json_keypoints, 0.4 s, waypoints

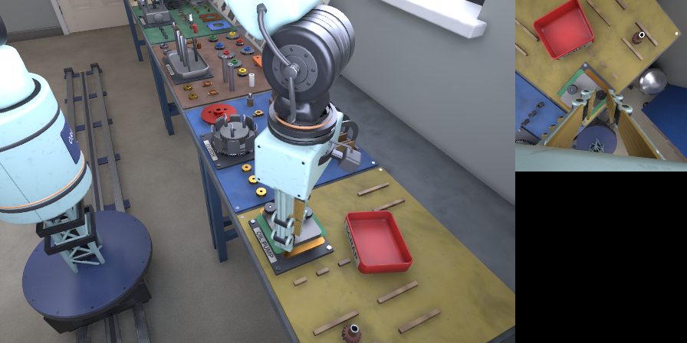R 541 -637 87, 0 0 -100, -81 -59 0, 29. Camera 344 -944 584, 29 66 -69, 92 -40 0
{"arm": {"points": [541.1, -637.1, 206.6, 560.8, -622.6, 86.6, 521.5, -651.4, 86.6]}}

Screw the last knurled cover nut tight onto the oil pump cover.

{"arm": {"points": [541.4, -636.8, 206.6, 560.5, -637.7, 86.6, 522.1, -636.0, 86.6]}}
